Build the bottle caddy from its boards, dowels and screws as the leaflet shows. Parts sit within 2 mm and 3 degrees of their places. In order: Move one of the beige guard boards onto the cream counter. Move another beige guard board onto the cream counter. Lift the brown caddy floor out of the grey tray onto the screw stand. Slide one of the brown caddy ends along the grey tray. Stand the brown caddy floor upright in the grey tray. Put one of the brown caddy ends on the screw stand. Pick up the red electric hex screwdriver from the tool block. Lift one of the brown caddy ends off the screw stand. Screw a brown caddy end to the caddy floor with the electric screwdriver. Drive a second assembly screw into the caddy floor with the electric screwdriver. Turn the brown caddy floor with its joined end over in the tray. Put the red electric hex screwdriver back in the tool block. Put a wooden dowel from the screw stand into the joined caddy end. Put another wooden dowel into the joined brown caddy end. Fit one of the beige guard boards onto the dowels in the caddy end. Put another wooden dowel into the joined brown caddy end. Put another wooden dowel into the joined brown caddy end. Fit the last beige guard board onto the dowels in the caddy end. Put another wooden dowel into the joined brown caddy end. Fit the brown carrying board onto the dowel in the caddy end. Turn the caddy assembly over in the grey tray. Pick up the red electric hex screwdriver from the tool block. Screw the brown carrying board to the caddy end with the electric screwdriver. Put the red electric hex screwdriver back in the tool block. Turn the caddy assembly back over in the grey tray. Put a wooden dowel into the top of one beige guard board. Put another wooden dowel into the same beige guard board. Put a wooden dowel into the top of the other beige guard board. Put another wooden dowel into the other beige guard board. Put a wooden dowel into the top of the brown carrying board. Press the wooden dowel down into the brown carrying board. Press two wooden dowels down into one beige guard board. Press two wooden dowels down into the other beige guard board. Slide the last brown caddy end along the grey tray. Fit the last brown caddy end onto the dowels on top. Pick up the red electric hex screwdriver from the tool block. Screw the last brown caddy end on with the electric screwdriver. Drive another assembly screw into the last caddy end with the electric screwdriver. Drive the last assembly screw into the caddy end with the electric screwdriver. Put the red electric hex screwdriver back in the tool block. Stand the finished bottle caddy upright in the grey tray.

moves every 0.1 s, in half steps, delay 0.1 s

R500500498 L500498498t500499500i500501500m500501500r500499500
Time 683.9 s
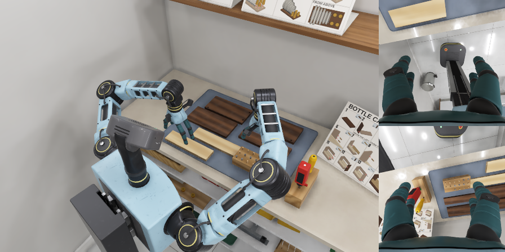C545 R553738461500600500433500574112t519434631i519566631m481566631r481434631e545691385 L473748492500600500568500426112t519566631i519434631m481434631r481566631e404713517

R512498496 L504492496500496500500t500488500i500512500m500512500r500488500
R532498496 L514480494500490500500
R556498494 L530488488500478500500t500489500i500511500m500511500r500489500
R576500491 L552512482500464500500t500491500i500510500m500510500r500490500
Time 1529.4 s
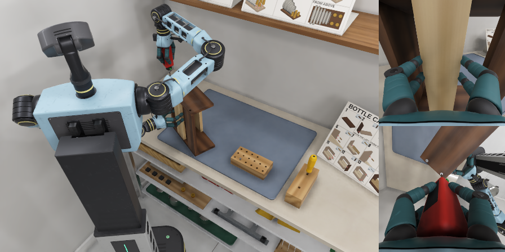C545 R462710573498600500471499404020t520483629i519519630m481517629r481485629e512675518 L468776551587500550550500413062t519538630i519460631m481460631r481538631e354743501

R498466496
R496474496
hold
hold
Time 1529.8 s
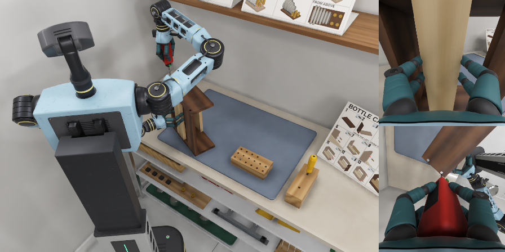C545 R462706573498600500471499404020t520483629i519519630m481517629r481485629e511673518 L468776551587500550550500413062t519538630i519460631m481460631r481538631e354743501

hold
R498498496500498500500
hold
R498500496
R498504498
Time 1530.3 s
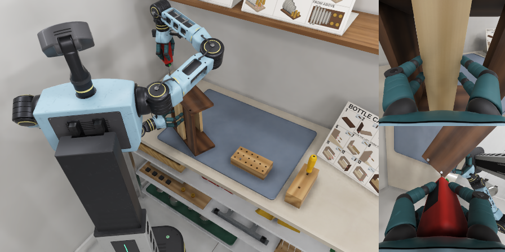C545 R461706573498600500472499404020t520483629i519519630m481517629r481485629e511673519 L468776551587500550550500413062t519538630i519460631m481460631r481538631e354743501

R500508498
R500510498
R500510496
R498510496t498530483i500454465
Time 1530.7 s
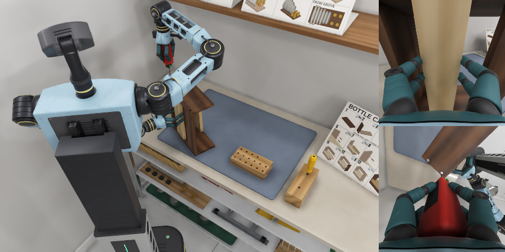C545 R462708573498600500472499404020t520483629i519519630m481517629r481485629e511674518 L468776551587500550550500413062t519538630i519460631m481460631r481538631e354743501

R498512496
R498512496
R498512496
R498510496
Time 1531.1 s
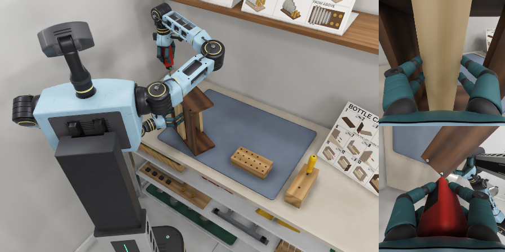C545 R462710573498600500472499404020t519483629i519519630m481517629r481485629e512675518 L468776551587500550550500413062t519538630i519460631m481460631r481538631e354743501

R498510496
R498512498
R498514498
R498516498
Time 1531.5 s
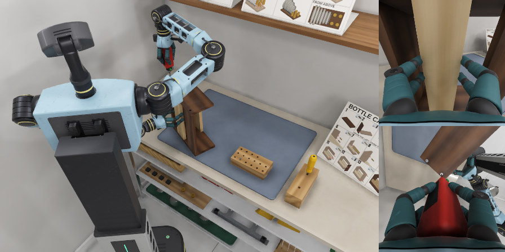C545 R462712573498600500472499404020t519483629i519519630m481517629r481485629e512675518 L467776551587500550550500413062t519538630i519460631m481460631r481538631e354743501

R498518498
R500518500
R500518500498506500500
hold
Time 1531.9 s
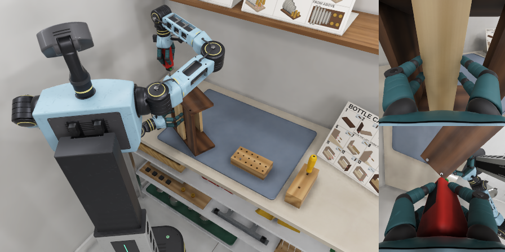C545 R462712573498600500475500403020t518482629i519518629m481517630r481485629e512676518 L467776551587500550550500413062t519538630i519460631m481460631r481538631e354743501

hold
hold
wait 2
R500518500500486500500
R500518500500460500500
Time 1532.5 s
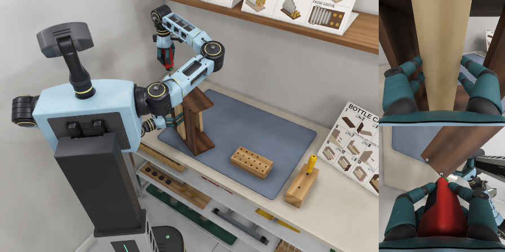C545 R461712573498600500476499403020t518482629i519518629m481517630r481485629e512676518 L467776551587500550550500413062t519538630i519460631m481460631r481538631e354743501

R500518498498442500500
R500518498498434500500
R500518498498430500500e500500500
R500518498500426500500
